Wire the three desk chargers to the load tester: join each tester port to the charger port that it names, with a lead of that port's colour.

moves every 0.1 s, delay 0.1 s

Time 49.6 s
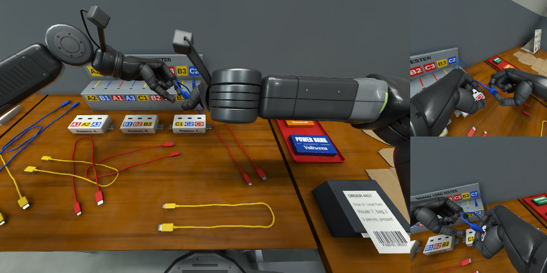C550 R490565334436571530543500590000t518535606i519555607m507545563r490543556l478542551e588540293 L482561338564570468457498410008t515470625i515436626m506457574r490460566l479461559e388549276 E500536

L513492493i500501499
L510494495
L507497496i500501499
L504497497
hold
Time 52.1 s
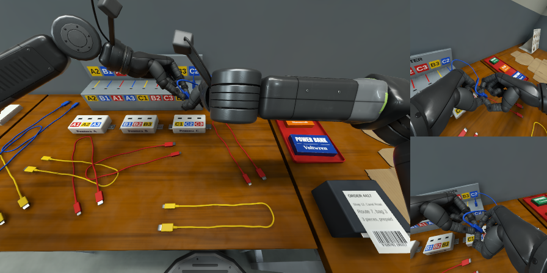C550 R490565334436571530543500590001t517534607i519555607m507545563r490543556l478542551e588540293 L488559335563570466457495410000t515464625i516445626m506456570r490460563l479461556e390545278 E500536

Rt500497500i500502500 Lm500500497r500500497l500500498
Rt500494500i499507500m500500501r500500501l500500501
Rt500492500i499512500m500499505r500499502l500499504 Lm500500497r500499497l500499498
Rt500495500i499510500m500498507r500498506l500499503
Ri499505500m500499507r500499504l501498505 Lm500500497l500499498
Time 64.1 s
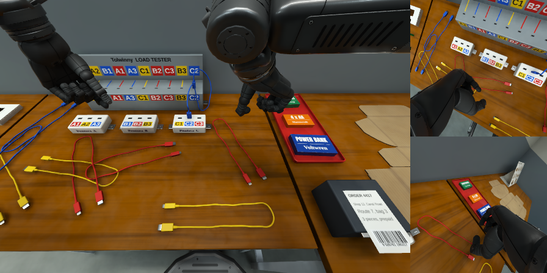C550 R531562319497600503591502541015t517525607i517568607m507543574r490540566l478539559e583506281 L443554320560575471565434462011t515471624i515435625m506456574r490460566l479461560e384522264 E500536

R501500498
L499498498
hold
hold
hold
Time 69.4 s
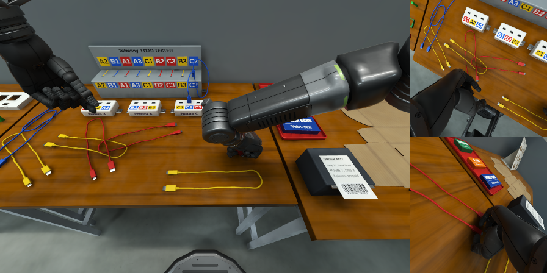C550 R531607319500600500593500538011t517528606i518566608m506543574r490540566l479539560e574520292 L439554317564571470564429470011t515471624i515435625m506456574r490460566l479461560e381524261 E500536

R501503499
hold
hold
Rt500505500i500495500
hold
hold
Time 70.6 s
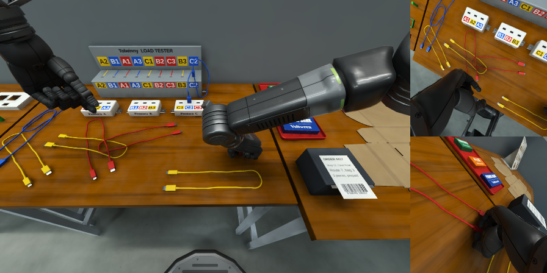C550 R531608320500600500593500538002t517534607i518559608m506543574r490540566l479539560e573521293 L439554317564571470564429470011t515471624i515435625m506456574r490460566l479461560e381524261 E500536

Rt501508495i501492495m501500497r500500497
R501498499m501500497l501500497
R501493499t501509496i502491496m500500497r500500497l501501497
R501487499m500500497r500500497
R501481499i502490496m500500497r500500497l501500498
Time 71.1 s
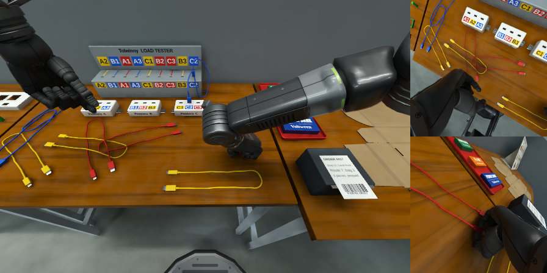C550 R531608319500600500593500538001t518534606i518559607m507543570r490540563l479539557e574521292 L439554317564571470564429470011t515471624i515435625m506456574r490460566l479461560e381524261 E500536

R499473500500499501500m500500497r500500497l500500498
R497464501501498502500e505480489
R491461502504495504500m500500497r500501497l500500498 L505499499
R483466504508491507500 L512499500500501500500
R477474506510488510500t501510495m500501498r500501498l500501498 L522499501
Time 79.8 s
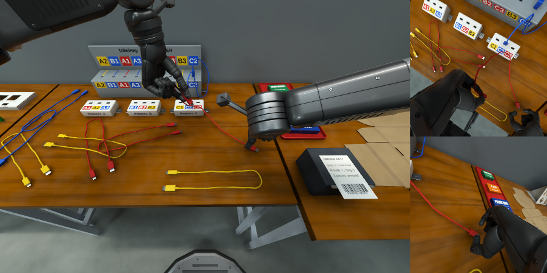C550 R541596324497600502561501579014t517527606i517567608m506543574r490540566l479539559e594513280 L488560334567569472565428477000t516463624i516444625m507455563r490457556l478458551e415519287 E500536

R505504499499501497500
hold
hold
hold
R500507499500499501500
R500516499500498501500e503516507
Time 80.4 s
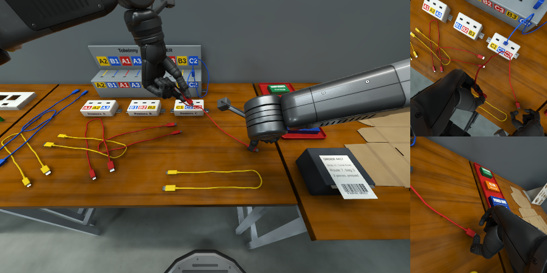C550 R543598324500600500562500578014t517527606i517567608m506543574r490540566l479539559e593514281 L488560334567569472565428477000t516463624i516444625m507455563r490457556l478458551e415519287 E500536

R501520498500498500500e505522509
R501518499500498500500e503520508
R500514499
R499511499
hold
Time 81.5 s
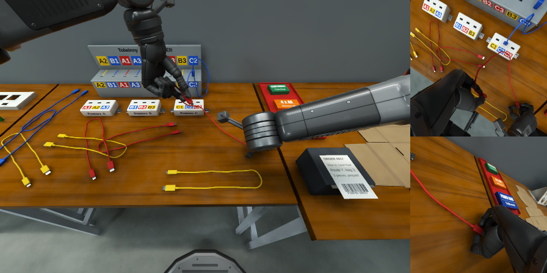C550 R543608324500600500560500580011t517528607i517565607m506543574r490540566l479539559e595522284 L488560334567569472565428477000t516463624i516444625m507455563r490457556l478458551e415519287 E500536

Rt500503500i501495500
Ri501495500
Rt500502500i501495500
Rt500499499i500499499
Rt500504497i500496497m500500498r500500498l500501498
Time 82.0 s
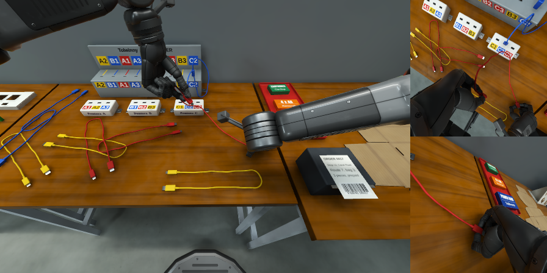C550 R543608324500600500560500580005t517531607i518560608m506543574r490540566l479539559e595521284 L488560334567569472565428477000t516463624i516444625m507455563r490457556l478458551e415519287 E500536

Rt501508496i501493496m500500497r500500497l501500497
Rm500500497l501500497
R500497499t501509496i502491496m500500497r500500497l501501497
R500493499i502490496m500500497r500500497l501501498
R500487499m500500497l500500498
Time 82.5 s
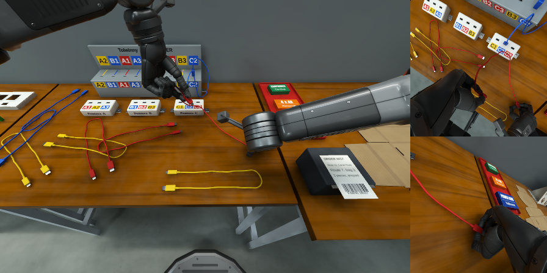C550 R543608323500600500560500580005t518532606i519560607m506543570r490540562l479540555e595521284 L488560334567569472565428477000t516463624i516444625m507455563r490457556l478458551e415519287 E500536

R500480499m500500497r500500497l500500498
R499471499501500501500 L499497499502502501500
R497460500502499502500m500500497r500501497l500501498 L499493499504505504500
R493452501504498506500e511481482 L498489499507509507500
R487449502507497512500e515483479 L497486498509512509500
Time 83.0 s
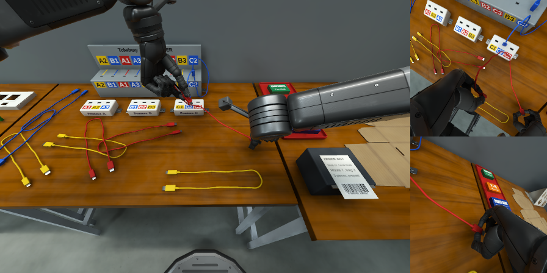C550 R542595323498600502559500580004t518532606i519560608m507544565r490540558l479540553e597517280 L488559334563572472566430472000t516463624i516444625m507455563r490457556l478458551e416518287 E500536

R482450503509496516500m500501498r499501499l500501499e518488479 L496485498511515510500
R479453503510495518500e518495482 L496485499511515510500
R478453504511494518500e517497483 L496485499511515510500
R478453504511495518500m500501499r500501499e516499485 L496485499511515510500
R479454504511495518500e514501487 L496485498512515511500e504486492
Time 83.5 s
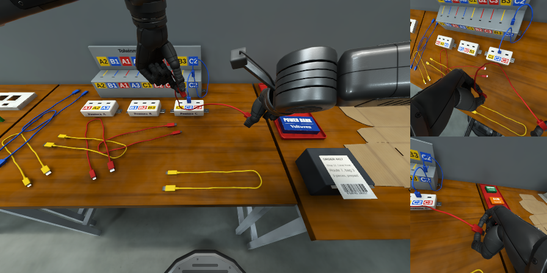C550 R532572326472595516553502585005t518532606i519560608m507545563r490541557l478542551e605511271 L485553334544585472566448445000t516463624i516444625m507455563r490457556l478458551e419512285 E500536

R479454504510495518500e512501489 L496484498512515511500e503485491
R479455504510495518500e510502491 L496485497512515510500e501486492
R479455504511495518500e508502493 L496486497511515510500
R481461503510495516500 L495486498511515510500
R484467503508496513500 L495485498511515510500
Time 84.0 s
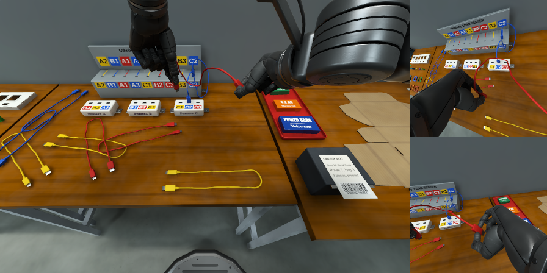C550 R521550329444578527545501589005t518532606i519560608m506545563r490542556l478542551e610511266 L482547334522596481556472422000t516463624i516444625m507455563r490457556l478458551e419505281 E500536

R489478501505498509500 L496485498511515510500
R494489500 L496486497511514510500
L496487497510513509500
L496489497509511508500
L497492498506508505500
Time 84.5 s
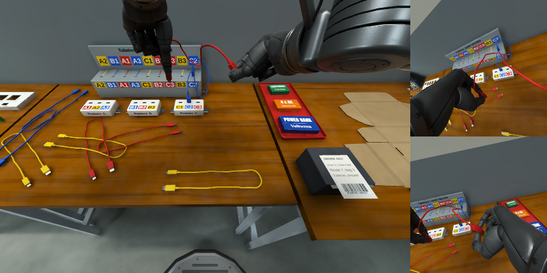C550 R517543330436570530543500590005t518532606i519560608m506545563r490542556l478542551e611512265 L480541334504600496539495408000t516463624i516444625m507455563r490457556l478458551e417501277 E500536

L499496498503504503500
L499498499
hold
hold
hold
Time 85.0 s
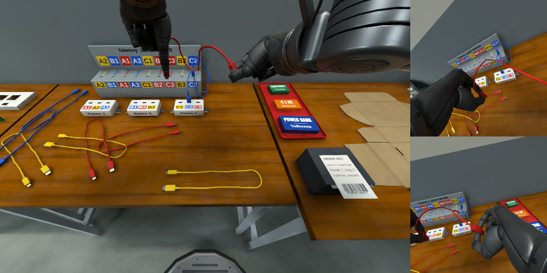C550 R517543330436571530543500590005t518532606i519560608m506545562r490542556l478542551e611512265 L479539334500600500534500406000t516463624i516444625m507455563r490457556l478458551e416501276 E500536

hold
L499500499
L498500499
hold
hold
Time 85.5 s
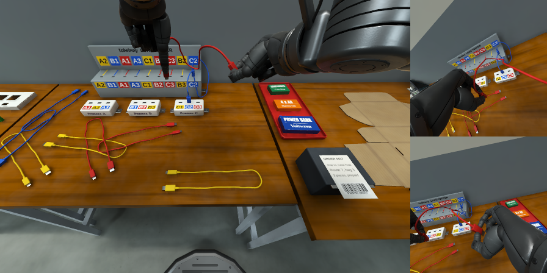C550 R517543330436571530543500590005t518532606i519560608m506545563r490542556l478542551e611512265 L479540334500600500534500406000t516463624i516444625m507455563r490457556l478458551e416501276 E500536

hold
B501500500
B508500500
L500499499 B522500500
R500500502 B536501500
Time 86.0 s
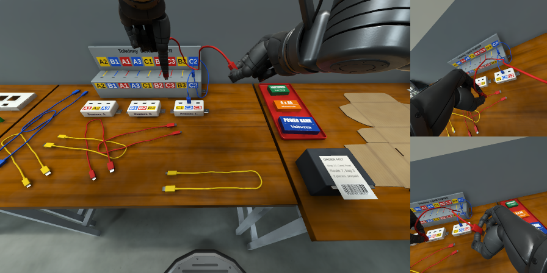C550 R517543330436570531543500590005t518532606i519560608m506545562r490542556l478542551e611512266 L479539334500600500534500406000t516463624i516444625m507455563r490457556l478458551e416501276 E500536

B545501500
B545501500
R499499500500499500500 B538500500
B525500500
hold
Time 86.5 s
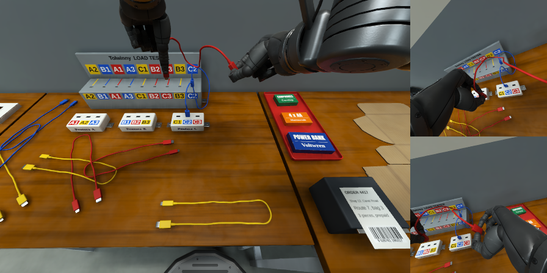C550 R517543330436571529542501591005t518532606i519560608m506545562r490542556l478542551e611512262 L479540334500600499534499406000t516463624i516444625m507455563r490457556l478458551e416500272 E500536

hold
hold
hold
hold
hold
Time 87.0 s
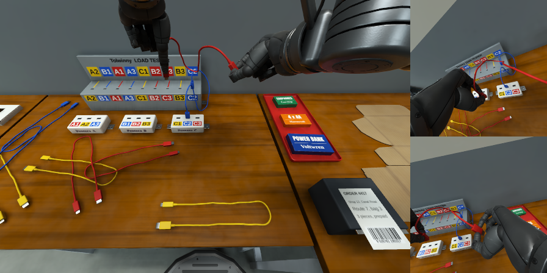C550 R517543330436570530542500591005t518532606i519560608m506545562r490542556l478542551e611512266 L479539334500600500534500406000t516463624i516444625m507455563r490457556l478458551e416501276 E500536

hold
hold
hold
hold
hold
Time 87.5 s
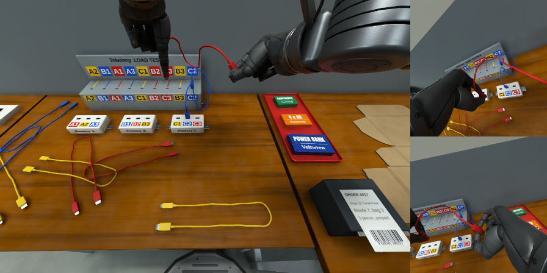C550 R517543330436571530542500591005t518532606i519560608m506545562r490542556l478542551e611512265 L479539334500600500534500406000t516463624i516444625m507455563r490457556l478458551e416501276 E500536

hold
R498502499500498500500t501508496i502489494r500501499 L496503510501502499500
R497504499500496500500 L492507522501504499500
R496508500500494500500 L487513537502507498500
R495511502500493500500 L485515546502509498500
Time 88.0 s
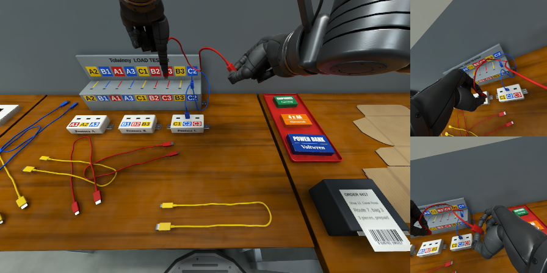C550 R517544330435571528539500592005t519532606i520560608m506545562r490543556l478542551e612513266 L477541340501600500531500405000t516463624i516444625m507455563r490457556l478458551e415503277 E500536

R495513502500491500500 L482517551503510497500e494523514
R494514502500489500500 L482517553503510497500e497521513
R494515501501489500500 L482518553504510497500
R493515501501489500500 L482518553504510498500
R494515501500489500500 L482522552503509498500
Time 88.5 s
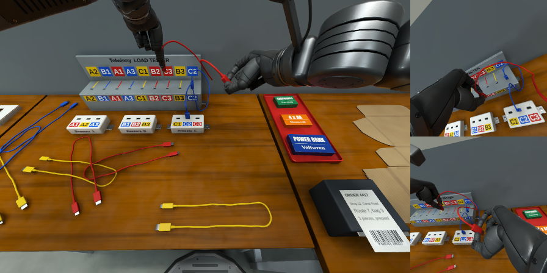C550 R514551331431571517524500597005t519532606i520560608m506545562r490543556l478542551e614519267 L470550364505600503515503401000t516463624i516444625m507455563r490457556l478458551e413513283 E500536

R494513502500490500500 L484527548503509497500
R495512501500491500500 L489535536503507498500
R495510501500492500500 L493540522e501524510
R496507500500494500500e499504503 L497535509502502499500e498516505
R497505500500496500500e499503503 L499525502
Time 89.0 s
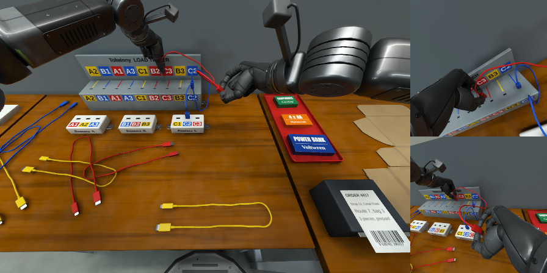C550 R511557331430571506509500600005t519532606i520560608m506545562r490543556l478542551e614523269 L464566382508600505504505400000t516463624i516444625m507455563r490457556l478458551e415526290 E500536

R498502499e500500501 L500512499
R499501498500499500500e500501501 L500506498
R500500499
hold
hold
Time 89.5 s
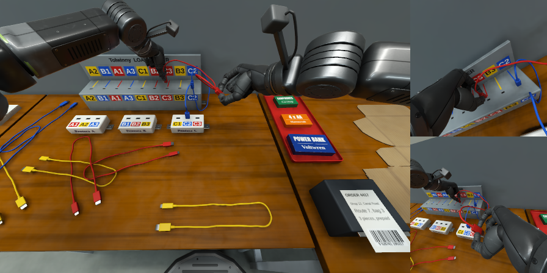C550 R511559331429571504506500600005t519532606i520560608m506545562r490543556l478542551e614524269 L464572383509599506504506400000t516463624i516444625m507455563r490457556l478458551e414529290 E500536

hold
hold
L499504499499500501500
L499510499
L500513499
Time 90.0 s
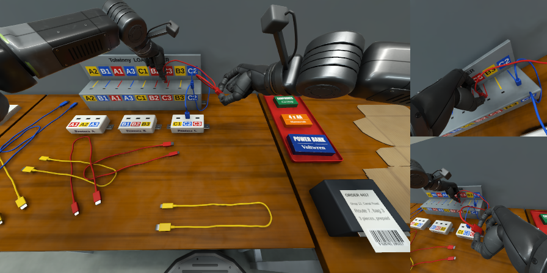C550 R511559331429571504506500600005t519532606i520560608m506545562r490543556l478542551e614524269 L464573383508599506504505400000t516463624i516444625m507455563r490457556l478458551e414529291 E500536

L500510499
L500507498
L499506498
L500504498
L500503499
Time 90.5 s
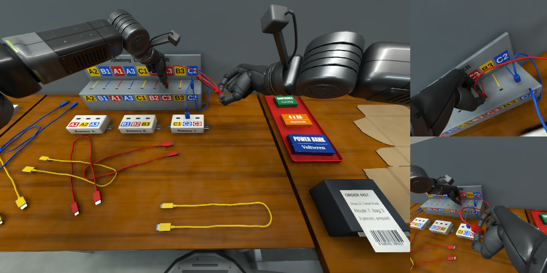C550 R511559331429571504506500600005t519532606i520560608m506545562r490543556l478542551e614524269 L464577383508600506504505400000t516463624i516444625m507455563r490457556l478458551e413531291 E500536

hold
L500502499499500500500
hold
hold
hold
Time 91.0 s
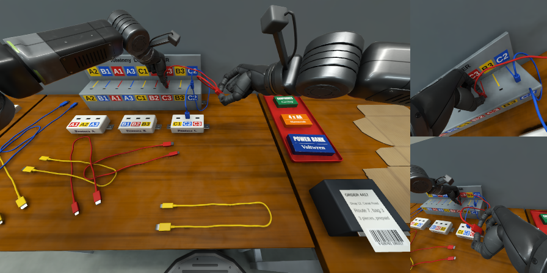C550 R511559332429571504506500600005t519532606i520560608m506545562r490543556l478542551e614524270 L464577383508600505504505400000t516463624i516444625m507455563r490457556l478458551e413531291 E500536

hold
L500502499500499500500t502486495i502513495
L500502499500498500500t503478490i504521490m500500501r500500501
Lt503475489i504523489
Li505525488
Rt501509496 L500502499m500500499
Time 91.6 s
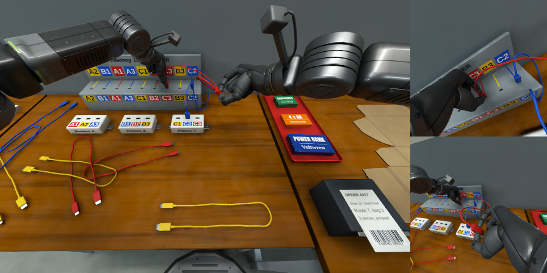C550 R511559332429571504506500600005t519532606i520560608m506545562r490543556l478542551e614524270 L464577383508599505505505400000t516462624i516444625m507455563r490457556l478458551e414531291 E500536

L500503499r500500499
L500504499500499500500
L500506498500498500500
L500508498500497500500
L499511498499497501500
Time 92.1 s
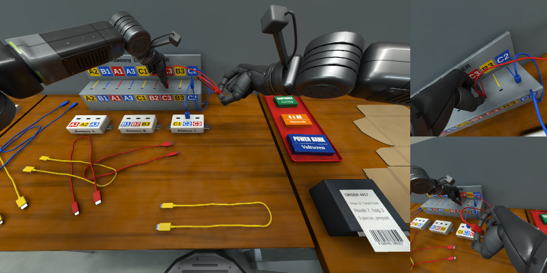C550 R511559332429571504506500600005t519532607i520560608m506545562r490543556l478542551e614524270 L464578383509599506507505400000t516462624i516444625m507455563r490457556l478458551e414532292 E500536

L499513499
L499513499
hold
hold
L499512499
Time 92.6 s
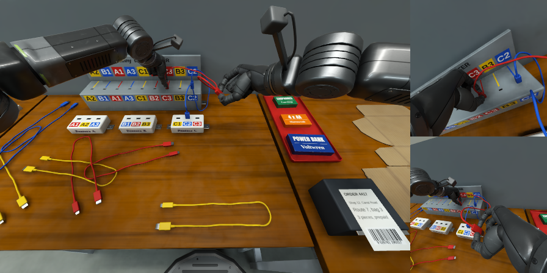C550 R511559332429571504506500600005t519532607i520560608m506545562r490543556l478542551e614524271 L464579383508599507509506401000t516462624i516444625m507455563r490457556l478458551e414532293 E500536

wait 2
L499507499t502480492i504521491
L499503499t502482493i504519492
L499499499t501484494i503517493
L500495499t501485495i503516494
L500495499t501486495i502514494
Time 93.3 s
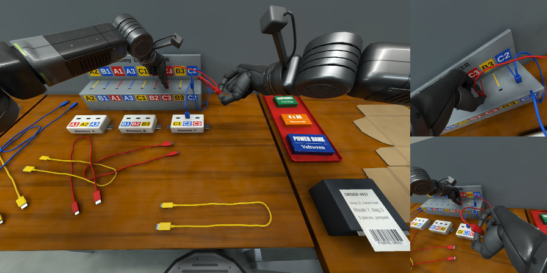C550 R511559332429571504506500600005t519532607i520560608m506545562r490543556l478542551e614524270 L464579383508600505509505401000t515462624i516444625m507455563r490457556l478458551e414532292 E500536

Lt501486495i502514495
Lt501486495i502513495
Lt501487496i502512496
hold
Lt501493498i501506498
L499499499t500500499i500500499
Lt500501500i500499500
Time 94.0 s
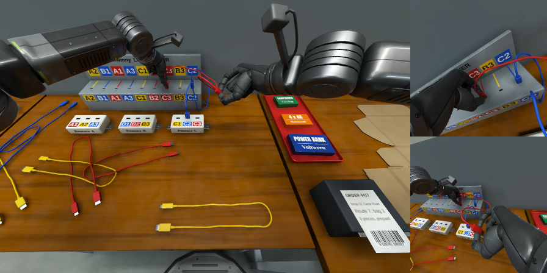C550 R511559331429571504506500600005t519532607i520560608m506545562r490543556l478542551e614524269 L464578382507600505509504401000t515463624i516444626m507455562r490457556l478458551e414531291 E500536

Lt500501500i500498500
Lt500502500i500498500
L500501499t500502500i499497500
R498500499t502509496 L500497499t500506500i499494500m500501504r500502504l501502502
R497500499500501500500 L500489498t500505500r500501503l501502503
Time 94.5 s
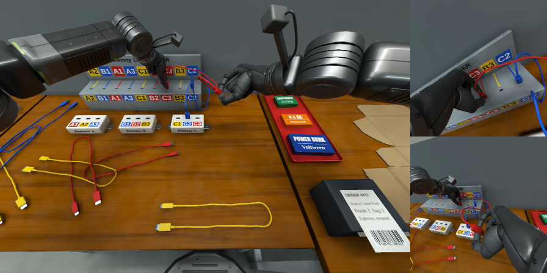C550 R511559331429571504506500600005t519532607i520560608m506545562r490543556l478542551e614524269 L464578383508600505509505401004t515467624i516440625m507455563r490457556l478458551e414532292 E500536

R495500499500502500500 L500477498m500501508r500502507l501502506e504489498
R494501499500503500500 L500469499i500498500m500500505
R493501499501503500500 L501462495499498499500r500500504l500501503
R492501499501504500500 L502458488496495497500m499500502r500500502l500500502
R491501499500504500500 L503462479493491496500m499500502r500500502l500500502
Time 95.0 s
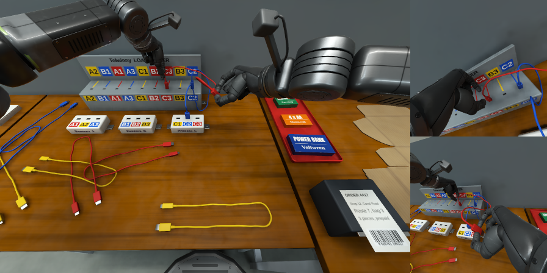C550 R508560332430571507510500600005t520532607i520559608m506545562r490543556l478542551e612523271 L464566382508600504511504401010t515471624i515435625m507456570r490459563l479461557e416527291 E500536

R490502499500505500500 L503475471490487494500m500500502
R490503500500505500500 L504488465488485493500m500500502e497486492
R489503500500506500500 L503495464487484493500m500500502r500501501l500500501
R488502500500506500500 L504496463487484493500m500500502
R487502499500506500500 L504496463487484493500
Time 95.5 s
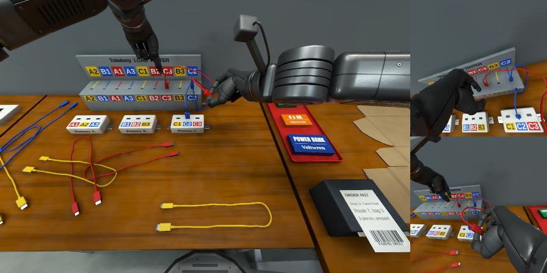C550 R504561332430571513518500598005t520532607i520559608m506545562r490543556l478542551e608523275 L466557367519598490532485406010t515471624i515435626m506457573r490460566l479461559e415519287 E500536

R487502499500506500500e483496511 L504496463487485493500
R487503499500506500500e482496511 L504496463487485493500
R487503500501506500500e483495510 L504497463487485493500
R488502500501506500500 L504497463487484493500
R488501500501506500500 L504496463487484492500e491497494
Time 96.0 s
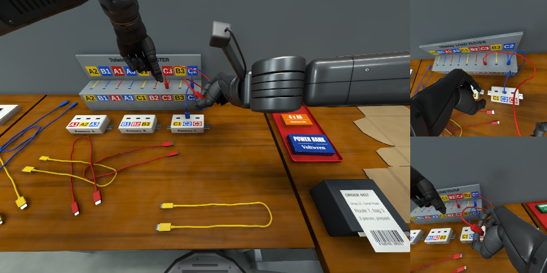C550 R498563333432571520528500596005t520532607i520559608m506545562r490543556l478542551e600521280 L469556349534591478551462423010t515471624i515435626m506456574r490460566l478461560e411517284 E500536

R489501499500506500500 L504496463487484492500e490497493
R490502499500505500500 L504496462487484493500e489498492
R491503499500505500500 L504498462486485493500e488500492
R491502500500505500500 L505497463486485493500
R492501499500504500500 L506497464487485492500
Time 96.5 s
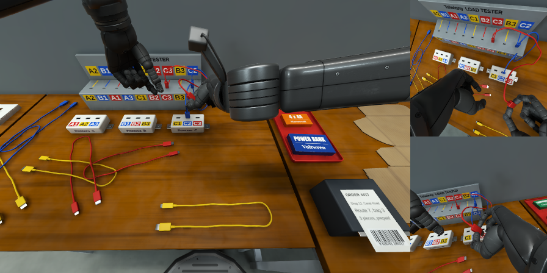C550 R493564333434571526536500593005t520532607i520559608m506545562r490543556l478542551e593519284 L471554331552580471562441449010t515471624i515435626m506456574r490460566l478461560e405516280 E500536

R493501499500503500500 L511501473489486494500
R495500499500503500500 L519506489491489495500
R496500500 L524510504494494497500
R497501500500502500500 L522510512
R498500500 L516506511
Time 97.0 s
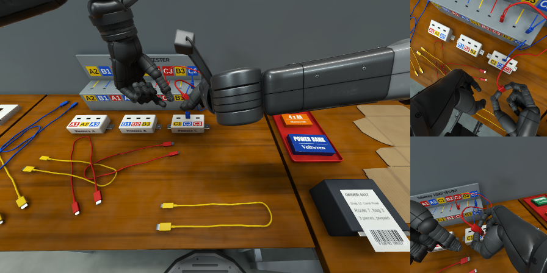C550 R490565334436571529541500591005t520532607i520559608m506545562r490543556l478542551e587519287 L479556325564571470564430470010t515471624i515435626m506456574r490460566l478461560e404517280 E500536

R499499499 L508502506
L503500502
R499499498
hold
hold
